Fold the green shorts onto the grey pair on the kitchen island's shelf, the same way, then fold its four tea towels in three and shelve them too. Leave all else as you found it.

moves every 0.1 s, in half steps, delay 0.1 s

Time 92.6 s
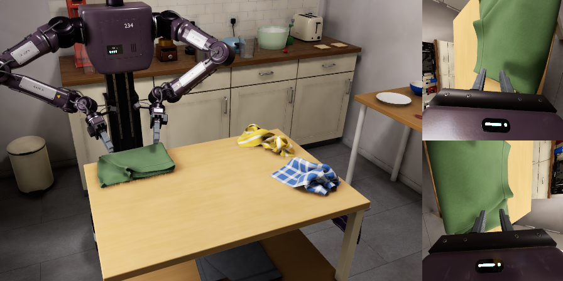C528 R405680569551563441525424440030e304604584 L448679585503563422477576561030e516600633

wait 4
L499500506
hold
hold
hold
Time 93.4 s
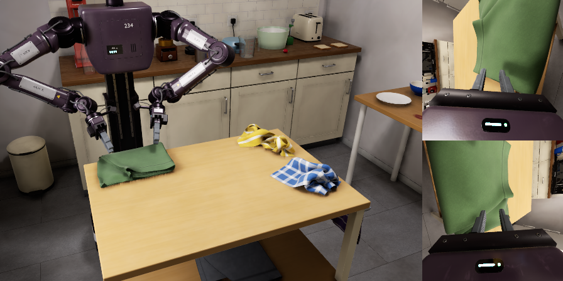C528 R405680569551563441525424440030e304603584 L448679586503563422477576561030e516600633

B495499500
B482496500
B467492499
L493494512 B456489499
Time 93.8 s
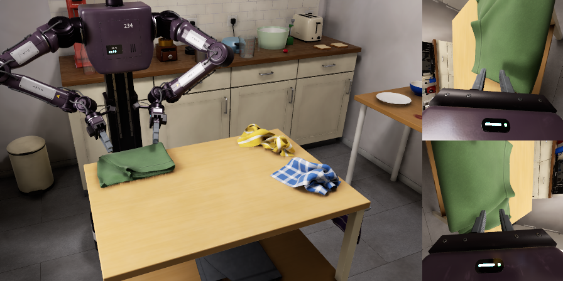C528 R402680574551563441525424440030e300604590 L445680591503563423477576561030e511600639

B449488499
B447488499
B452489499
B463491500
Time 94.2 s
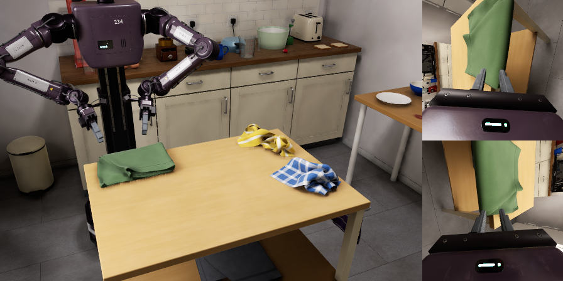C528 R387679595551563441524424440030e287604609 L430679611503562422478576560030e498600658

B477495500
hold
hold
hold
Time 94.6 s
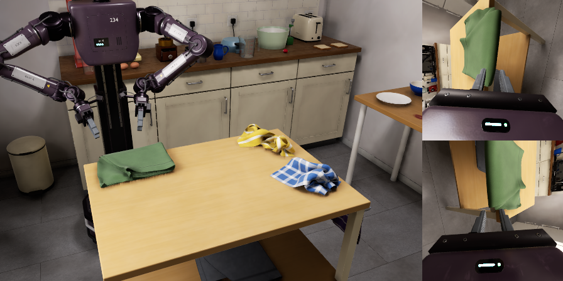C528 R385680598551563441524424440030e283603614 L427680615503563422477576561030e495600663

hold
L497496507498500499500
hold
hold
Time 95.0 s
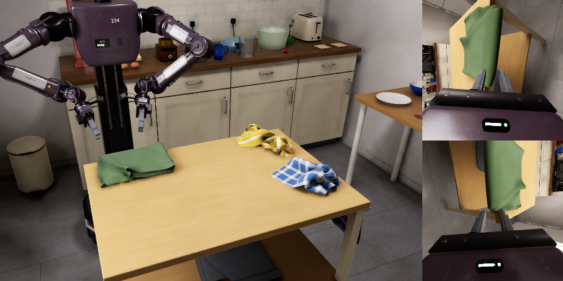C528 R384679599551563441524424440030e283604614 L427679615503562422477576560030e495600662

hold
hold
hold
R509506500493500497510 L508506501494500498510e498522510
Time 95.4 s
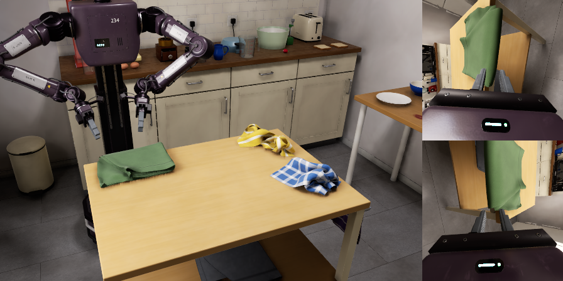C528 R385680598551562440524423440030e283603614 L427680615503562422478577560030e495600662

R519516497485500494530 L520516498486500496530e492544518
R532526492478500490500 L534526493477498492500e491558525
R541530487472500488540 L541530487472500490540e488566538
R539534480472500490500e554572512 L540534483470500489500e491564546
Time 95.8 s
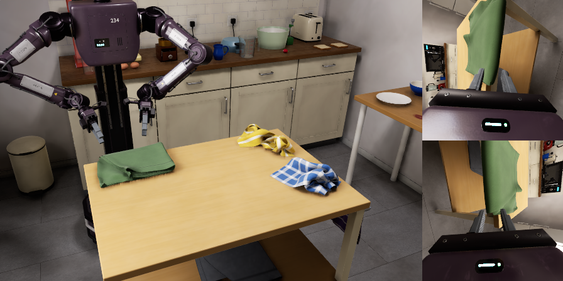C528 R391685596555549432519414452050e294616613 L433685613506550413482586548053e493612668

R534534473474500491500e543564521 L536534477472498490500e490556544
R523528473478500490500 L525528474477498492500e487544534
R513518475483500493500 L515522476485500494500e490530524
R505510485 L506512485493500497500e494514513
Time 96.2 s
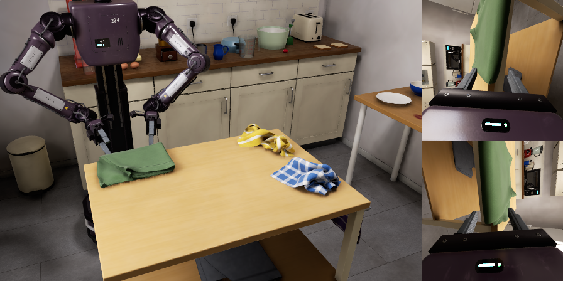C528 R396691590557534425513406468070e302626616 L439691607509534406487594533070e490622676

hold
R499498502
hold
R500498500
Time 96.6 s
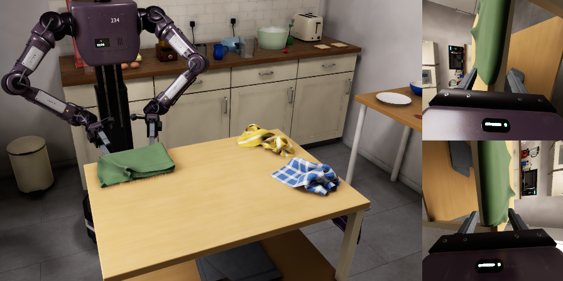C528 R397692589557533425513406468070e302626616 L440692607510533406487594532070e490623677

R503500493 L503500493
R506502485 L505500483e507498505
R510502476 L509500474e510498513
R514500469 L511502470e511498516
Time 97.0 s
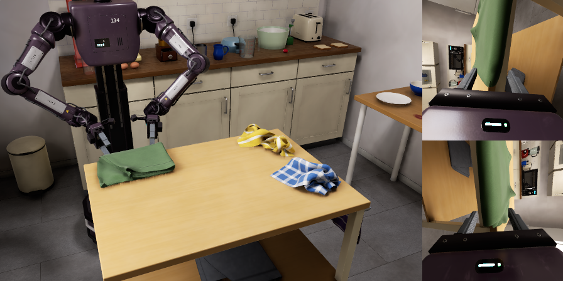C528 R398692586557533425513406468070e303625615 L441692603510533406487594532070e491623678

R515500465 L513502466500502500500e509498515
R514502467 L514502467e507500514
R512500472 L512500472e504500511
R508500482500500500477 L508498482500500500477e501502507
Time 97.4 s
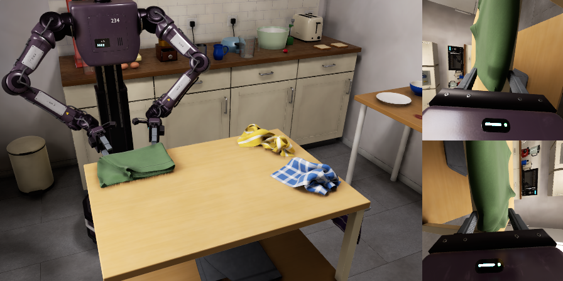C528 R401693578557533425513406468070e305624613 L444693595509533406488594532070e492623681

R504498491 L503498493
R501496498500500500460 L500496500500500500460
R499496502500500500460 L500494500500500500460
R499496502498500499460 L500496500500500500460
